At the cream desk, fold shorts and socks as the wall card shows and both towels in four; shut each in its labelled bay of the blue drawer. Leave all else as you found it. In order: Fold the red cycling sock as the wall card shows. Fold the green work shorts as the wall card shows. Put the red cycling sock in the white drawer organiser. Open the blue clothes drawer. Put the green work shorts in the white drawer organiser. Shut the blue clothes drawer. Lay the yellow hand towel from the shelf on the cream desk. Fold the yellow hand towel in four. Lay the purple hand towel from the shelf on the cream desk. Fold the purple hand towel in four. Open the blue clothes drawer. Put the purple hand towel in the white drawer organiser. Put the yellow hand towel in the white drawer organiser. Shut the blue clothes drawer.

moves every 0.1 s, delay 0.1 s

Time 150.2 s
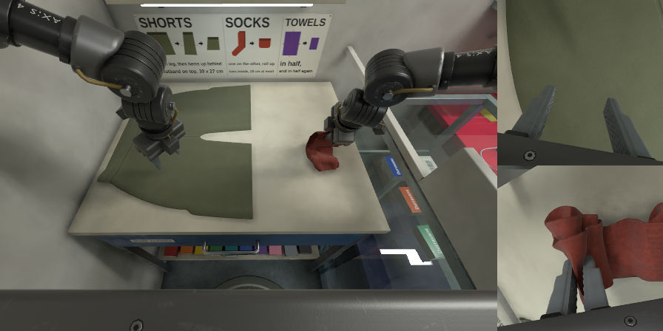C555 R569624369503587549493550413009e617533316 L446617341483598512559500580056e410513322 E500554

hold
hold
hold
hold
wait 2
R500505498504500499500
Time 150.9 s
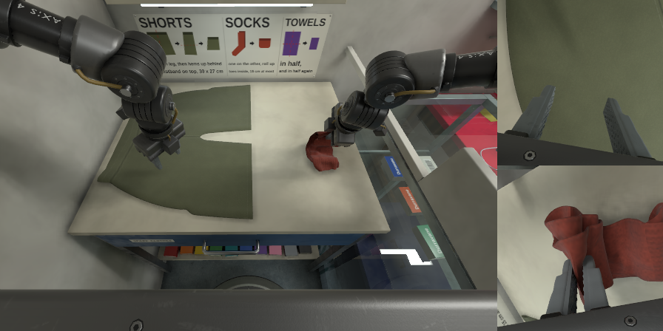C555 R569624369503587549493549413009e617533316 L446617341483598512559500580056e410513322 E500554

R500510495507499499500
R500512493509499498500
R500511493508500499500
R498510491506500499500
R498509490505500500500
